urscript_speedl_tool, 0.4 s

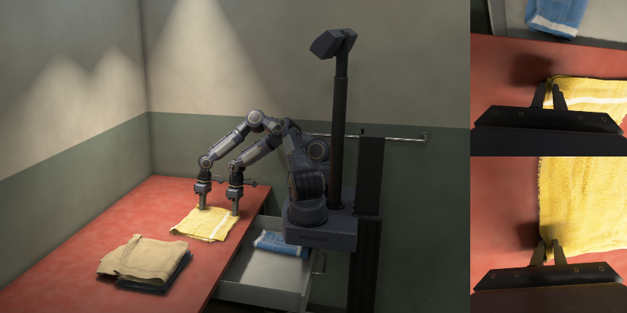R -175 932 2028, -10 98 -15, -27 -17 -95, 17. L -16 931 1955, -5 98 -17, -28 -18 -94, 16. Base. Camera 1768, -1 32 95, 100 2 0

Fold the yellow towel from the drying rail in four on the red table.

speedl(in_tool([-0.001, 0.012, 0.001, -0.01, 0.00, 0.00]), a=5) # right
rq_move(238) # right
speedl(in_tool([-0.001, 0.009, 0.001, 0.00, 0.00, 0.00]), a=5) # left
rq_move(241) # left
set_base([0.000, 0.000, 0.000])
